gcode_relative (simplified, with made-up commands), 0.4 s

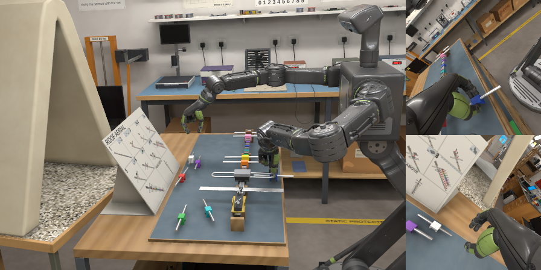R 707 -140 124, -1 0 -100, 100 3 -1, 32, tips 14 23 125, 23 70 125, 6 70 125, -10 40 66, -22 39 59. L 365 131 40, 0 0 -100, 0 100 0, 16, tips 15 -31 124, 24 -62 125, 6 -63 125, -10 -40 65, -21 -39 59. Base. Camera 378 1609 683, 15 -94 -31, -99 -14 -5

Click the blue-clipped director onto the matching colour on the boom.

T2 G91 G1 X-0.1 Y-0.8 Z18.0 A0.0 B0.0 C0.0 S0.1
T2 M100 (thumb) 1.5 -12.0 -5.7
T2 M100 (index) -0.9 6.4 -2.4
T2 M100 (middle) -0.9 7.5 -3.1
T2 M100 (ring) 0.0 0.1 -3.6
T2 M100 (little) 1.6 0.1 -3.0
